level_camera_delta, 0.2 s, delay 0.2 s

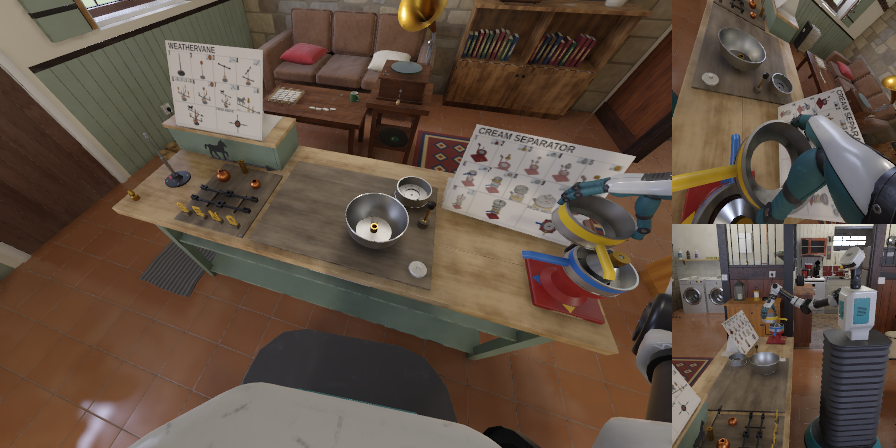R 595 420 326, 4 100 -5, -62 7 78, 96, tips 16 -23 117, 20 116 117, 4 116 121, -12 111 120, -28 108 100. Base. Camera 677, -1 80 60, 100 1 0

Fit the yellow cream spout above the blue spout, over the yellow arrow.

R499499500500500500500t495517505i498490504m502487503r502494502l500500500 B480462458
